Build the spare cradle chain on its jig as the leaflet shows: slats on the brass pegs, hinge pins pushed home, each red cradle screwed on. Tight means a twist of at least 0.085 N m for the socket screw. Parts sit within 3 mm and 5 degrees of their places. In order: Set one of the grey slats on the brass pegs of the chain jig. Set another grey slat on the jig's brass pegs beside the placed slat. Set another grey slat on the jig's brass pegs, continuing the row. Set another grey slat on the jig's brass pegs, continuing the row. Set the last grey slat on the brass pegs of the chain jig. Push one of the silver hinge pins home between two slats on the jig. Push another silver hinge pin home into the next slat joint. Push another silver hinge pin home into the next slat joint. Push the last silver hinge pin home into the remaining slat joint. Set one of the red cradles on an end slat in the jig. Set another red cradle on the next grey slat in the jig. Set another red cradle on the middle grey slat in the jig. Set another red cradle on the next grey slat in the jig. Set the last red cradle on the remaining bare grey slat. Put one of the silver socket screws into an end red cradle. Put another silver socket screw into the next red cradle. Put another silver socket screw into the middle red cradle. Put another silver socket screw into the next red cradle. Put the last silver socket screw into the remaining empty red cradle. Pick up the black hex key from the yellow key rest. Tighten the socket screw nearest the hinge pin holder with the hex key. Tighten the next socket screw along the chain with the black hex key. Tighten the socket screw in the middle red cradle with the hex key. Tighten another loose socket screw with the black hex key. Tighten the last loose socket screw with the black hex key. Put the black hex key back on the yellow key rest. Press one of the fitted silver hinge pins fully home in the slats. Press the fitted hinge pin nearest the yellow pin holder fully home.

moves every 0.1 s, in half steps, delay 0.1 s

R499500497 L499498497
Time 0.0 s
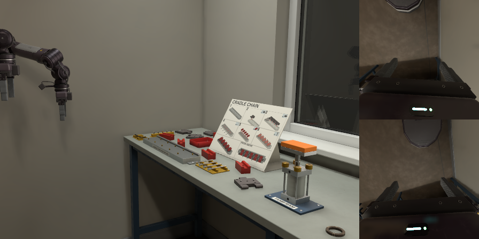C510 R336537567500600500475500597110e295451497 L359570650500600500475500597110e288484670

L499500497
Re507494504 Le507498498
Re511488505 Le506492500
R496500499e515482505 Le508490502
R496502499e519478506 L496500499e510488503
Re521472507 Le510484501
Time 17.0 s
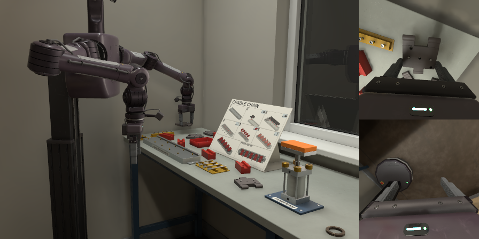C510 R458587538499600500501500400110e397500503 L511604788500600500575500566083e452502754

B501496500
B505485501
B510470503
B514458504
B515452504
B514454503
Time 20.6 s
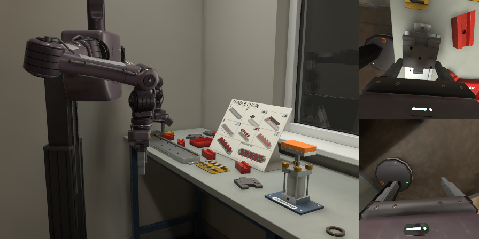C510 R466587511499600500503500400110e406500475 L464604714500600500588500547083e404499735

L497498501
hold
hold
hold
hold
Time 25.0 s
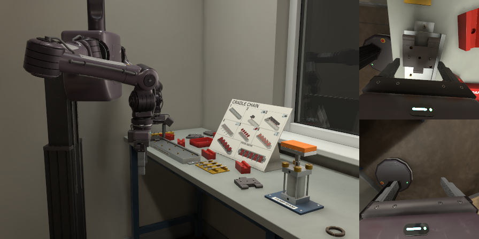C510 R466587511499600500503500400110e406500475 L464609713500600500589500547098e407498736

L526478518500488500500
L543486530500484500500
L555490540500480500500
L565494547500476500500
L568496551500472500500
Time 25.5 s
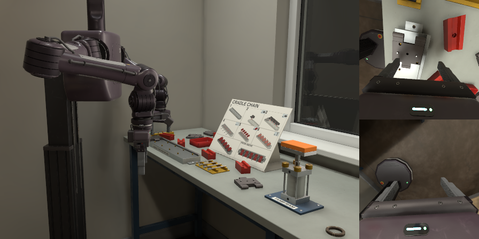C510 R466587511499600500503500400110e406500475 L473603720500600500582500557098e411498737

L572498552500472500500
L574498552500472500500
L574498552500470500500
L572496552501470498500
L574496552501472498500
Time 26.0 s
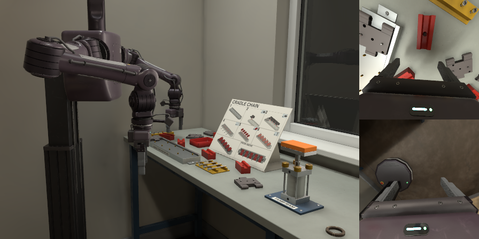C510 R466587511499600500503500400110e406500475 L492603733499600500566501575098e429498737

L571498554502472501500e582498479
L570500551502472501500
L570498551503474499500
L563504547501476498500
L556508543501478498500
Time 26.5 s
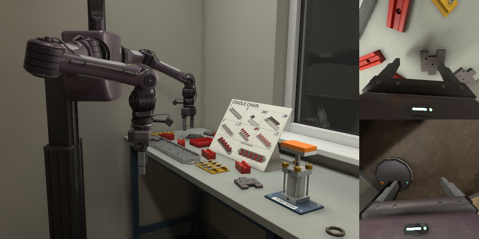C510 R466587511499600500503500400110e406500475 L514603749499600500541501591098e451499730

L537512528502484501500
L520514517502490501500
L508508509
L499500502
L496498499501500498500
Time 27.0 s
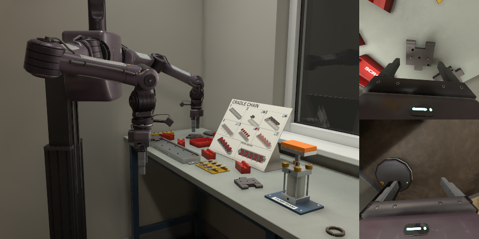C510 R466587511499600500503500400110e406500475 L524607756499600500529501596098e465505721

hold
hold
L496508499
L496520499
L498530499
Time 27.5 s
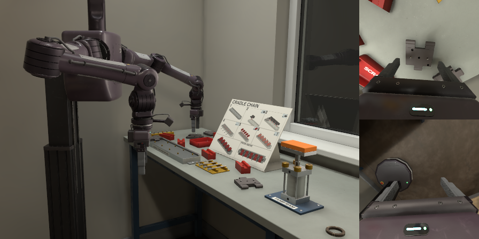C510 R466587511499600500503500400110e406500475 L524607756500600500529500596098e465506722

L499532497
L497530497
L499524497
L496512501
hold
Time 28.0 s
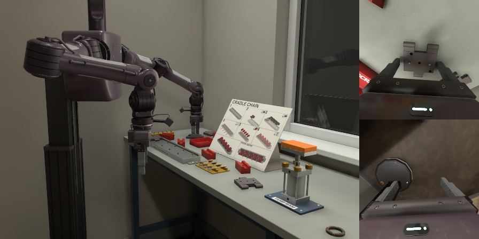C510 R466587511499600500503500400110e406500475 L524616756500600500529500596098e467511718

hold
L499498497
hold
hold
hold
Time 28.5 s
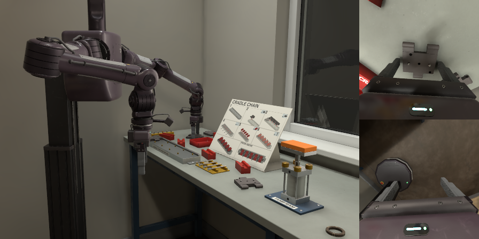C510 R466587511499600500503500400110e406500475 L524617756500600500529500596098e468512718

hold
L496496499
hold
L496496499
hold
hold
